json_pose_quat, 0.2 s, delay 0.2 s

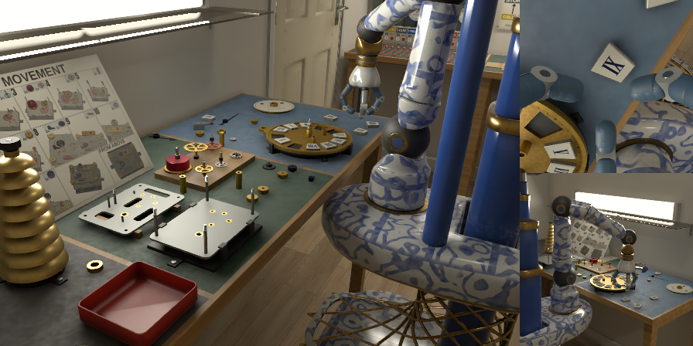R 239 -233 839, 1 1 -100, -99 14 -1, 40, tips 0 -28 132, 25 14 132, -24 13 132. Base. Camera -137 1118 1269, 42 -81 -41, -88 -47 2
{"arm": {"position": [0.239, -0.233, 0.839], "rotation": [0.005, -0.654, 0.756, 0.000], "gripper": 0.040, "thumb": [0.000, -0.028, 0.132], "index": [0.025, 0.014, 0.132], "middle": [-0.024, 0.013, 0.132]}, "base": [0.000, 0.000, 0.000]}

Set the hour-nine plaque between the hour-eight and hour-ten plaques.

{"arm": {"position": [0.236, -0.245, 0.806], "rotation": [0.000, -0.638, 0.770, -0.002]}}
